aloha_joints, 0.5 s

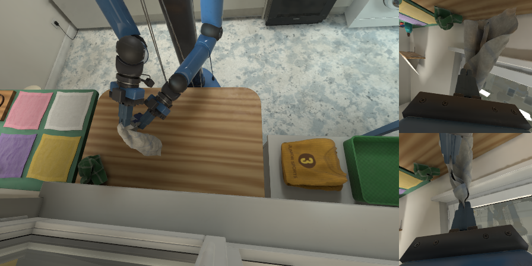R joints -31 24 112 -38 -96 33, 612 -54 507, 74 -27 -62, 34 94 0, 2. L joints -22 0 102 41 -28 -41, 578 -56 388, 76 -63 -17, 64 77 0, 2. Torso joints 717. Base. Camera 812 276 1028, -31 -14 -94, -8 99 -12
[-0.377, -0.004, 1.780, 0.720, -0.491, -0.716, 0.02, -0.543, 0.420, 1.954, -0.659, -1.676, 0.576, 0.02, 0.717, 0.000, 0.000, 0.000]

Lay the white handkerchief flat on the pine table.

[-0.181, 0.027, 1.873, 0.905, -0.917, -0.883, 0.05, -0.468, 0.347, 2.055, -0.500, -1.630, 0.431, 0.03, 0.717, 0.000, 0.000, 0.000]
